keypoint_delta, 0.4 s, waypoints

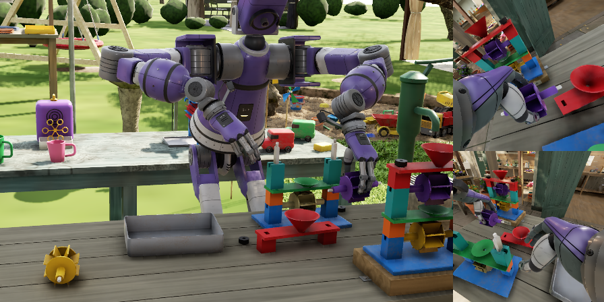R 80 453 1688, 47 86 18, 36 0 -93, 44, tips 15 17 124, 24 76 125, 7 77 125, -10 40 66. L 357 509 1635, -7 100 -2, -40 -1 92, 56, tips 15 -11 124, 23 -86 125, 7 -80 125, -10 -42 56. Base. Camera 665, 1 25 97, 100 -4 0

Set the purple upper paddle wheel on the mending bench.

R500501500502500496499500504t500500500i500499500m500501500r500500500 L544566467505501483494500511t501481498i499513499m500508499r500500501 B500500500
